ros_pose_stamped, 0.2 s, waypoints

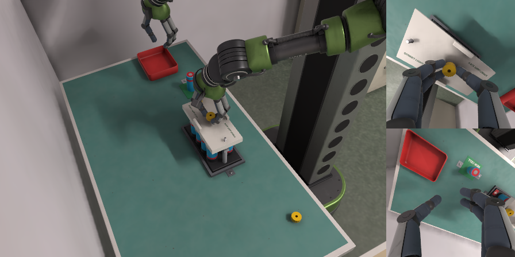R 363 -285 904, 0 0 -100, -58 82 0, 35, tips 0 -26 145, 12 26 146, -12 26 146. L 347 30 839, -1 -1 -100, 52 -85 0, 17, tips 0 17 145, 12 -18 147, -12 -17 146. Base. Camera 635 618 1557, -24 -60 -76, -90 43 -6
right_pose: {position: {x: 0.3629, y: -0.2846, z: 0.9041}, orientation: {x: -0.302, y: 0.953, z: 0.000, w: 0.000}}
right_gripper: {position: 0.0348}
right_thumb: {thumb_x: 0.0000, thumb_y: -0.0263, thumb_z: 0.1453}
right_index: {index_x: 0.0115, index_y: 0.0256, index_z: 0.1463}
right_middle: {middle_x: -0.0115, middle_y: 0.0256, middle_z: 0.1463}
left_pose: {position: {x: 0.3469, y: 0.0304, z: 0.8387}, orientation: {x: 0.963, y: 0.270, z: -0.004, w: 0.002}}
left_gripper: {position: 0.0171}
left_thumb: {thumb_x: 0.0000, thumb_y: 0.0167, thumb_z: 0.1451}
left_index: {index_x: 0.0115, index_y: -0.0177, index_z: 0.1468}
left_middle: {middle_x: -0.0115, middle_y: -0.0172, middle_z: 0.1460}
base: {forward: 0.0000, left: 0.0000, turn_left: 0.000}

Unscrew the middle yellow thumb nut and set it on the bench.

right_pose: {position: {x: 0.3628, y: -0.2847, z: 0.9041}, orientation: {x: -0.302, y: 0.953, z: 0.000, w: 0.000}}
right_gripper: {position: 0.0354}
right_thumb: {thumb_x: 0.0000, thumb_y: -0.0266, thumb_z: 0.1454}
right_index: {index_x: 0.0115, index_y: 0.0259, index_z: 0.1464}
right_middle: {middle_x: -0.0115, middle_y: 0.0259, middle_z: 0.1464}
left_pose: {position: {x: 0.3468, y: 0.0304, z: 0.8425}, orientation: {x: 0.963, y: 0.269, z: -0.003, w: 0.002}}
left_gripper: {position: 0.0016}
left_thumb: {thumb_x: 0.0000, thumb_y: 0.0107, thumb_z: 0.1428}
left_index: {index_x: 0.0115, index_y: -0.0113, index_z: 0.1445}
left_middle: {middle_x: -0.0115, middle_y: -0.0132, middle_z: 0.1447}
base: {forward: 0.0000, left: -0.0001, turn_left: 0.000}
